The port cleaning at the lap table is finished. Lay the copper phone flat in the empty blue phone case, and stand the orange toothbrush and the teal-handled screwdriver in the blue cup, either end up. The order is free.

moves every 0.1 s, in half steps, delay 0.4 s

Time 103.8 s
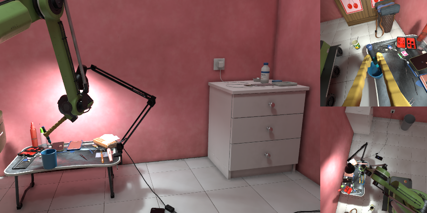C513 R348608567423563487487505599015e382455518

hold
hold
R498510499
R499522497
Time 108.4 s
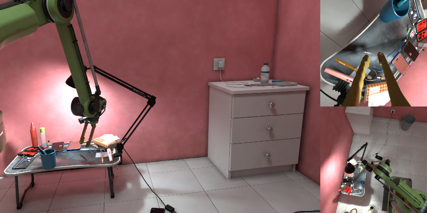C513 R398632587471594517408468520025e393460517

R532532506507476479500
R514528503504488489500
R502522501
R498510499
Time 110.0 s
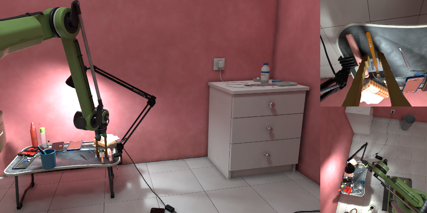C513 R415651590493597525404500474025e397474520

hold
R500502500500502500490
R500502500500502500490
R500504500500500500490
R498504499499500502477
hold
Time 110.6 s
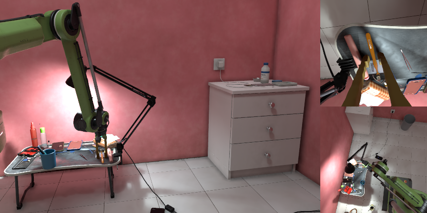C513 R415652590494597525404500474024e397476521

hold
hold
hold
hold
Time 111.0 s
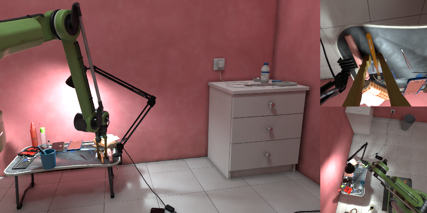C513 R415652590494597525403500474015e397476521

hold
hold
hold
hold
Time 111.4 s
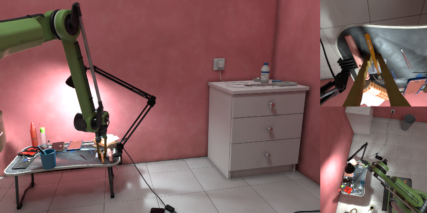C513 R415652590494597525403500474009e397476521

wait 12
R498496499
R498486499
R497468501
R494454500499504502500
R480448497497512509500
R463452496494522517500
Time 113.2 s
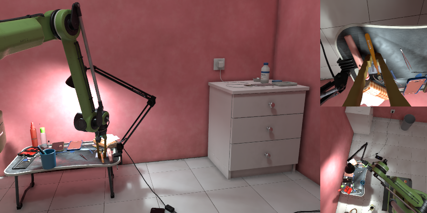C513 R415651590493597525403500474009e397475521

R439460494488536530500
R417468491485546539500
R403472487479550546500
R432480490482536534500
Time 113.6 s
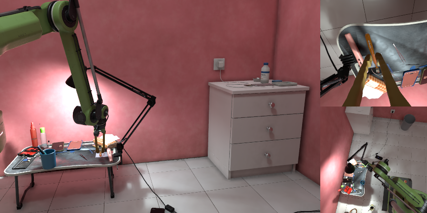C513 R410641590489597524402493483010e395466519

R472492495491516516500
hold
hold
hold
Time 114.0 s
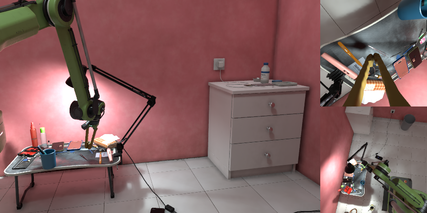C513 R394636588470594518407467517000e392463519

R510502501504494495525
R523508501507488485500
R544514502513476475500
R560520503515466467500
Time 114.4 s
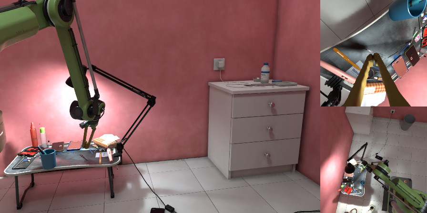C513 R393636588468593518408465519000e392463519

R566520503516462463500
R562518504514466465500
R544512502509476473500
R523508501503486484500
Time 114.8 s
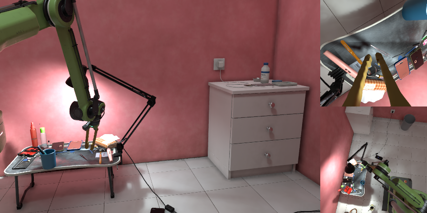C513 R402639588480596521402480501021e393464519

R508504501501494492500
hold
hold
R500498500500500500500
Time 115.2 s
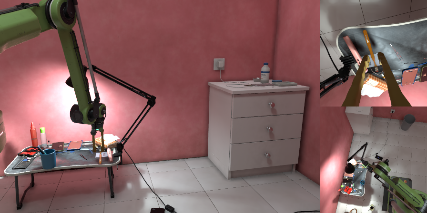C513 R412642589494597525402499481025e394466519

hold
hold
R498508499
R500518500
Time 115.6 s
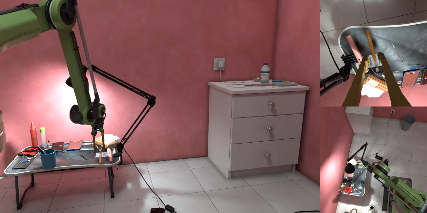C513 R412642589495597525402500480025e394466519

R502530501
R502536501
R500532500
R500524500
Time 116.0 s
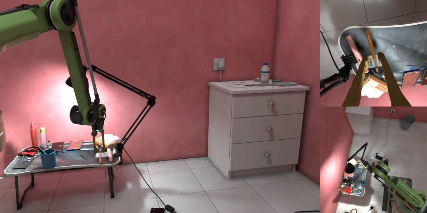C513 R412644589495597525402500480025e394468519

R500516500
R498510499
hold
hold
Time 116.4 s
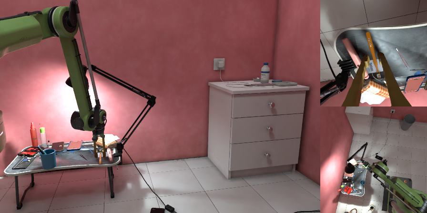C513 R413651589495597525402500480025e395474521

R498502499500500500475
hold
hold
R498502499
hold
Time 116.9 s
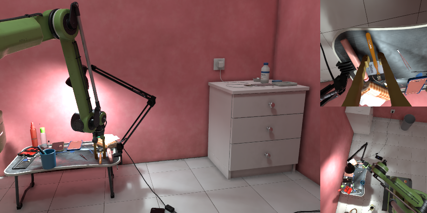C513 R413652589495597525402500480025e395476521

hold
hold
hold
hold
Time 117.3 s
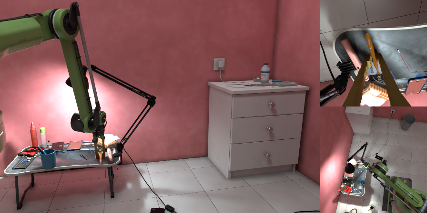C513 R413652589496597525402501480010e395476521

hold
hold
hold
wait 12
R498494499
